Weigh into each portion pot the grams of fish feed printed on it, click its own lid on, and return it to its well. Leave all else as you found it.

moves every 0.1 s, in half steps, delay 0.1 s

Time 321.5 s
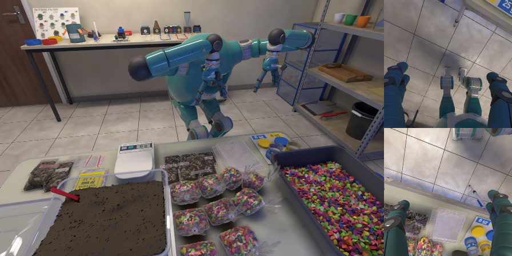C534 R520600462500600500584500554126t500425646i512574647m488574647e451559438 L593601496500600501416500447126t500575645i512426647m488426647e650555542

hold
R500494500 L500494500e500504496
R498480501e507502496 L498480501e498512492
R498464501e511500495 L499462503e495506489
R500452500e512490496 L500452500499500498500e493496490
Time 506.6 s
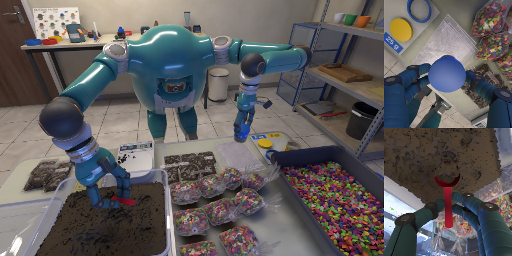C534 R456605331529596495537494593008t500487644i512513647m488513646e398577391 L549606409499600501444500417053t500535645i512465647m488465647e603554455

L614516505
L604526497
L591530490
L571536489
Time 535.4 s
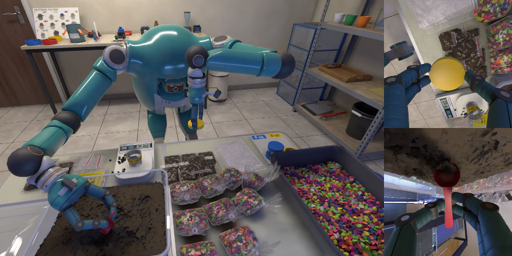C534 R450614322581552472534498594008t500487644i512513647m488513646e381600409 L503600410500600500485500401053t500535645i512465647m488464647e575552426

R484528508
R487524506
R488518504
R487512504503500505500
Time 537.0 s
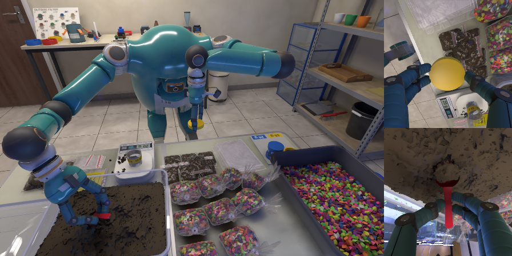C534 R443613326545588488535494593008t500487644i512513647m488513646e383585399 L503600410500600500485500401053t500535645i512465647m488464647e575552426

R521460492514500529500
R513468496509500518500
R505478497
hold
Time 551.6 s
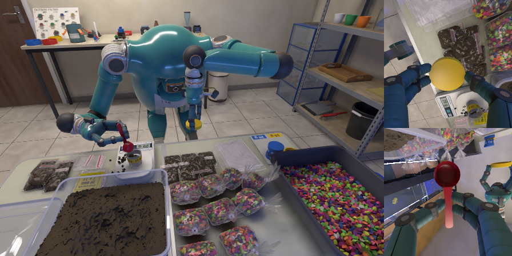C534 R445593379594502466534489593008t500488644i512513647m488513646e374628463 L500600409500600500483500402053t500535645i512465646m488465646e572552424

R511486401529514553500 L414504467500524500500
R491498411531522549500 L410504467498524501500
R474512421532530546500t500522489i500481491m500480491e487406408 L408506468498524501500
R462522425531534545500 L407506466498524501500
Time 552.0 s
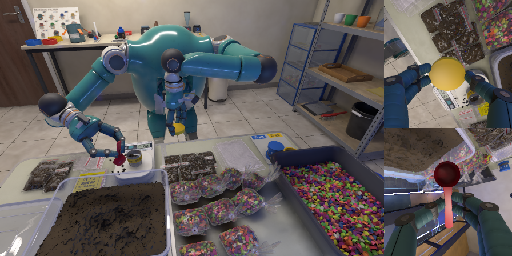C534 R448591359581545464547486587008t500488644i512513647m488513646e362605431 L482601403500600500467500406053t500535645i512465646m488465646e555553417

R458526429530536543500 L409506465498524501500
R456526430530538543500 L410506467498524501500m500512498
R457526432530536541500 L415512469500522500500
R460526437527532540500 L423518471500516500500
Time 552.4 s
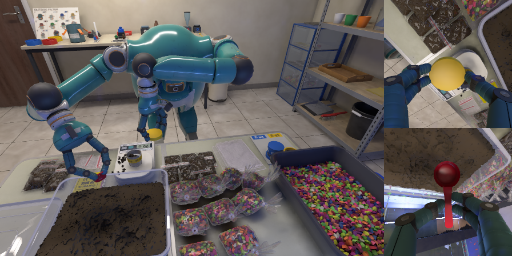C534 R439597343551577461571487569008t500487644i512513646m488513646e363588415 L463603396500600500451500413053t500535645i512465646m488465646e535553414

R470518454520524530500 L436526476498510501500
R483512470514516520500 L450528480
R493506486507508510500 L467524487
L478518491
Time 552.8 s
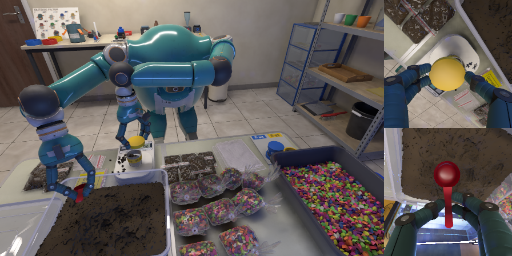C534 R431602333525591468585495553008t500487644i512513646m488513646e372579404 L449608391500600500443500418053t500535645i512465646m488465646e519554415

L489510496
hold
hold
hold
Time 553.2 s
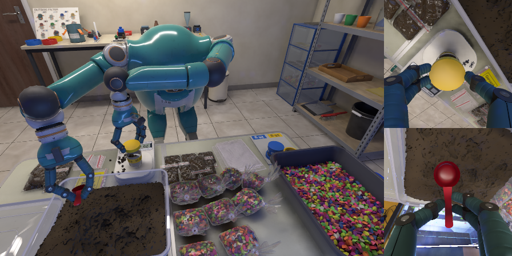C534 R431602332523592468585496552008t500487644i512513646m488513646e372579403 L445610390500600499443499418053t500535645i512465646m488465646e516555416

L498504501496500496500
L496508500493500490500t500486497i500510498m500511498
L493512504491500487500
L494516505491500487500
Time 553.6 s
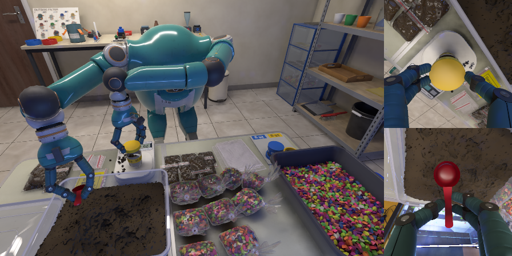C534 R431602332523592468585496552008t500487644i512513646m488513646e372579403 L445611390503600497443499418053t500535645i512465646m488465646e514554416

L496518504491500487500
L496514502492500488500
L498512501
L500510500498500496500
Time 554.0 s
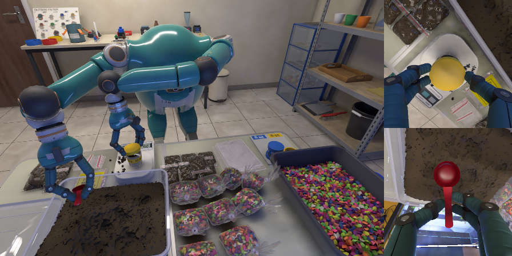C534 R431602332523592468585496552008t500487644i512513646m488513646e372579403 L444614390513599490443499418053t500535645i512465646m488465646e509554417

L504506498
L506502495500500500500
L508502494502500504500
L507502496506500508500
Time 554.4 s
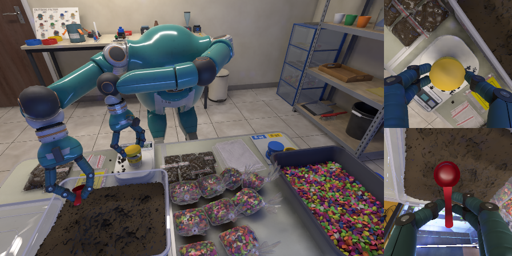C534 R431602332523592468585496552008t500487644i512513646m488513646e372579403 L445615390514598489443499418053t500535645i512465646m488465646e508555418

L505502497509500513500
L504504498510500515500
L504506496510500515500
L503506496509500513500
